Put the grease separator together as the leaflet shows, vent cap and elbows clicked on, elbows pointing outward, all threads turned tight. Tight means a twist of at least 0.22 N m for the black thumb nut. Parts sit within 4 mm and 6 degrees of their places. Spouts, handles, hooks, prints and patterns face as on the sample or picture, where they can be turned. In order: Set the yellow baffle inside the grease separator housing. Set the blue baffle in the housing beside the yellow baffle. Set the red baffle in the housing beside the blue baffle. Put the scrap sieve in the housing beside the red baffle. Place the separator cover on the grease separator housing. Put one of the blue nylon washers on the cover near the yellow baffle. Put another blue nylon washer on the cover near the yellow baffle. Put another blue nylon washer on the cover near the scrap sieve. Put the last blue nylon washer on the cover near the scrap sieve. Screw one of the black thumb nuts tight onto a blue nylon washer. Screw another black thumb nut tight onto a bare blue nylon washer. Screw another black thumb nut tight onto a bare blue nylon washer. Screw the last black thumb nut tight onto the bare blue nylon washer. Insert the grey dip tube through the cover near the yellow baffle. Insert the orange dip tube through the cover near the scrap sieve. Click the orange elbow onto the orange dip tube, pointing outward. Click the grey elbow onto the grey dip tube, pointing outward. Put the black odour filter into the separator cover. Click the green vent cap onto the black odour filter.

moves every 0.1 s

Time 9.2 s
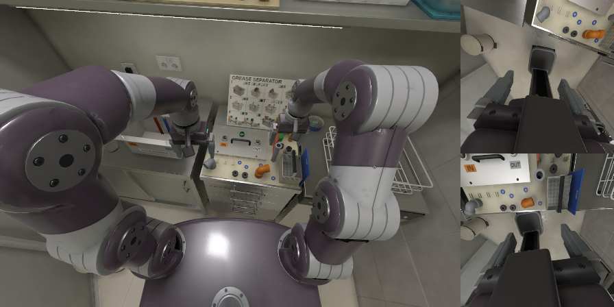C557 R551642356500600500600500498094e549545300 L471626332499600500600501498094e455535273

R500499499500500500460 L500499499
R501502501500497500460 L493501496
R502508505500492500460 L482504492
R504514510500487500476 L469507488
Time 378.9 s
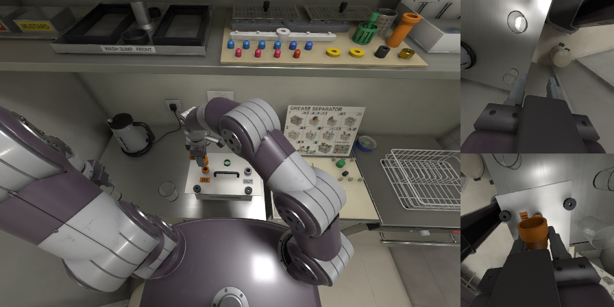C557 R470662350500600501502499600044e509566306 L401643304500600500514500401044e443540273

R501499498500500500500
R501499498
hold
R502498499
R503498498
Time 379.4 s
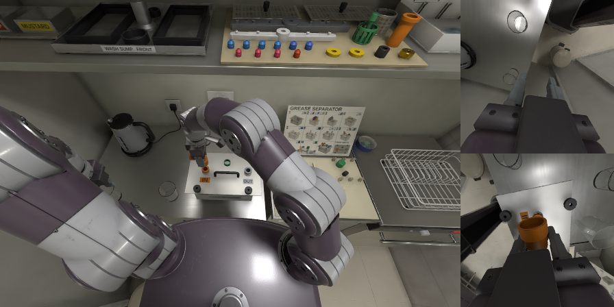C557 R471662350501600501502499600044e509566306 L401643305500600500514500401044e443540273

hold
hold
hold
hold
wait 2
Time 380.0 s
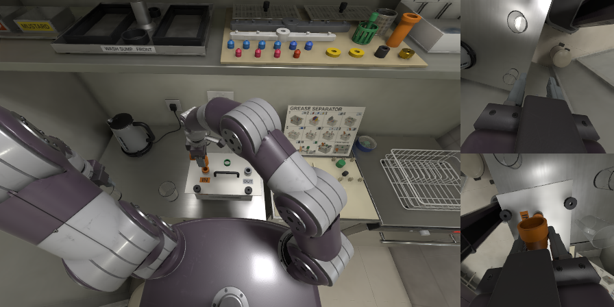C556 R471662349501600500502500600044e509566306 L401643305500600500514500401044e443540273

R502513500
R502526501
R502530501
R501526500
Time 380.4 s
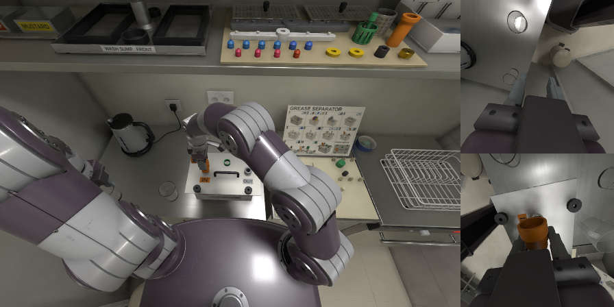C556 R471670350501600500502500600044e507571309 L401643305500600500514500401044e443540273

R501519499501500501500
R501512499
R502505498
hold
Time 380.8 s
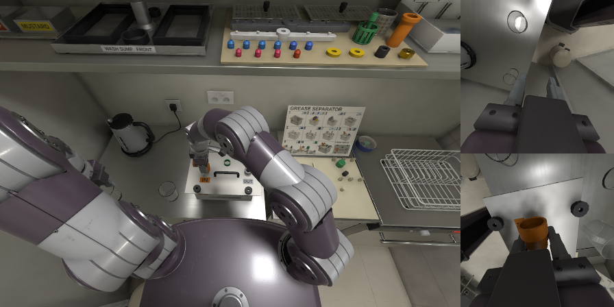C557 R471677350500600501502499600044e506574310 L401643304500600500514500401044e443540273

R501499499
hold
hold
R501501499
R501504499
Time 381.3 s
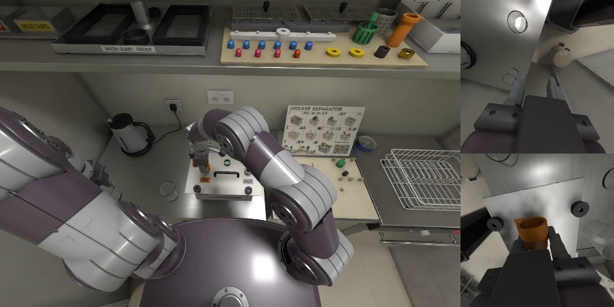C557 R471677350500600501502499600044e506574310 L401643305500600500514500401044e443540273

R501506499
R501505499
hold
R501500499
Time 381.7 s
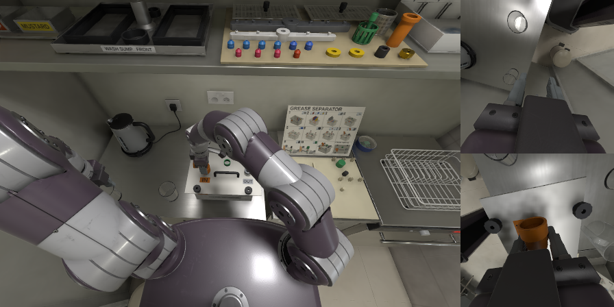C557 R471679350500600501502499600044e505576311 L401643305500600500514500401044e443540273

hold
hold
R501505499
R501511499
R501513499
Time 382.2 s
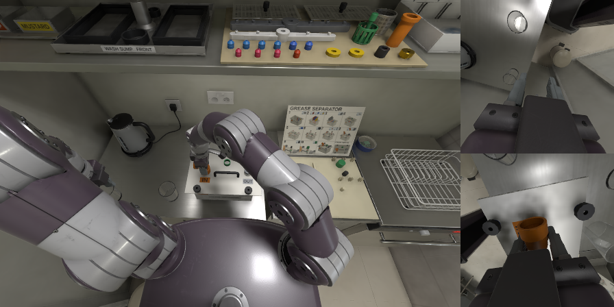C556 R471681350500600501502499600044e504577312 L401643305500600500514500401044e443540273

R501511499
R501512499
R501515499
R501516499
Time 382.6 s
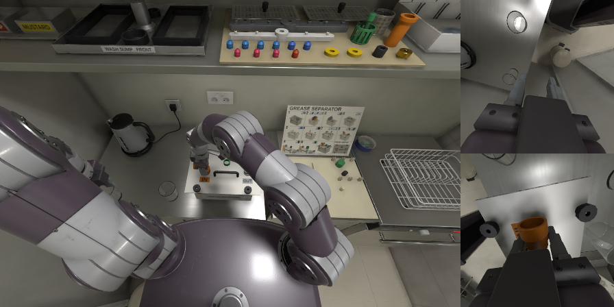C556 R470683351499600502502498600044e503579314 L400643305500600501514501401044e442540275

hold
hold
hold
R502505499
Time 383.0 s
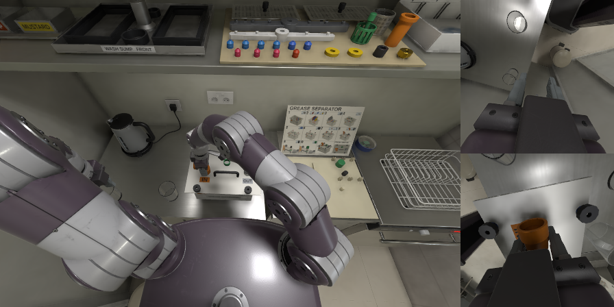C556 R470684351500600501502499600044e503579313 L401643305500600501514501401044e442540274

R502499499
R502498499
hold
R501497499
